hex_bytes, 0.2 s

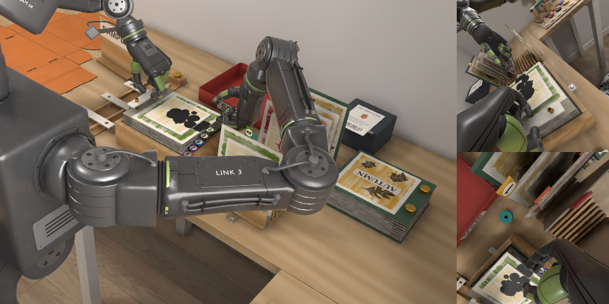R 34 702 1048, -74 47 48, 39 88 -26, 24, tips 15 27 124, 23 66 126, 6 66 125, -10 40 66, -22 39 60. L -136 745 1151, 1 100 0, -80 1 61, 9, tips 18 -30 107, 18 -62 109, 7 -45 63, -10 -43 56, -22 -42 51. Base. Camera 1632, 4 62 79, 100 -7 0

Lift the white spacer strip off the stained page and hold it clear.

800800800800800800C008008008008008008008008008008008008008008008008017FC7BF800800800FFF800800800800800800800800800800800800800800800800800800
